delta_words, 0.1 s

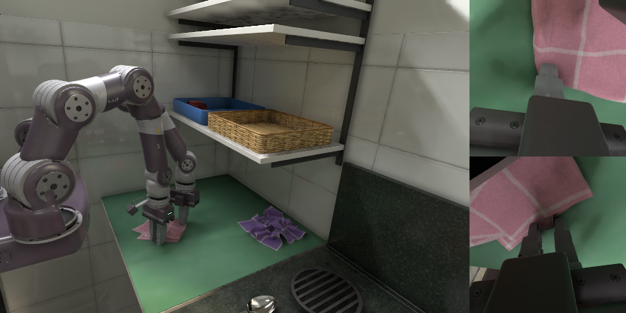R -214 559 771, -3 100 -4, 83 1 -55, 20. L -152 560 880, -5 100 -6, -96 -3 27, 0. Base. Camera 1415, 2 33 95, 100 -6 0

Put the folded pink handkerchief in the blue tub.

R left 5 away 4 close 11 L down 1 tipaway 0 B500500500
